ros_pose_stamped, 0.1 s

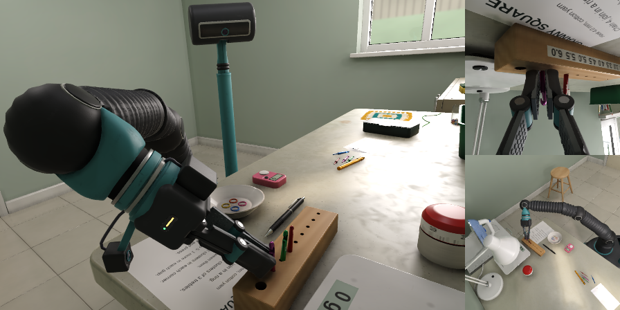R 725 129 52, 2 73 -68, -100 4 2, 5. Camera 991 91 261, -95 7 -32, 10 99 -8
pose: {position: {x: 0.7253, y: 0.1286, z: 0.0523}, orientation: {x: -0.632, y: 0.665, z: 0.283, w: 0.280}}
gripper: {position: 0.0053}

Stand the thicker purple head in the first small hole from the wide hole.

pose: {position: {x: 0.7254, y: 0.1286, z: 0.0531}, orientation: {x: -0.632, y: 0.665, z: 0.283, w: 0.280}}
gripper: {position: 0.0203}
